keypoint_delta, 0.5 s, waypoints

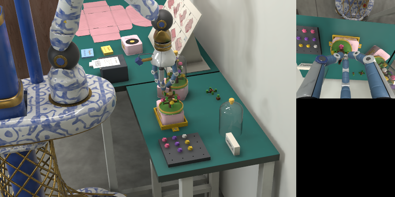R 10 900 1543, -1 100 1, 23 0 97, 12, tips 0 -14 147, 13 7 147, -11 7 147. Base. Camera 1053, -3 53 85, 100 5 0

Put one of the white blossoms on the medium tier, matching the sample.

R501508501502499513496499488t500503499i495497498m504498498
